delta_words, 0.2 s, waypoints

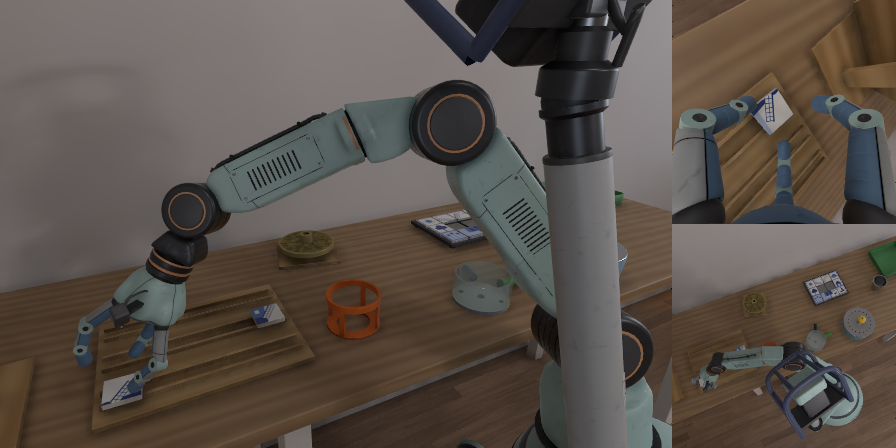R -315 407 474, -50 84 -22, -73 -27 63, 71, tips 0 -44 147, 38 22 147, -37 22 147. Base. Camera 1260, -1 39 92, 100 2 0

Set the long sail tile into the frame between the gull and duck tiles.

R left 7 down 16 near 2 open 1t500500500i500500500m500500500 B500500500
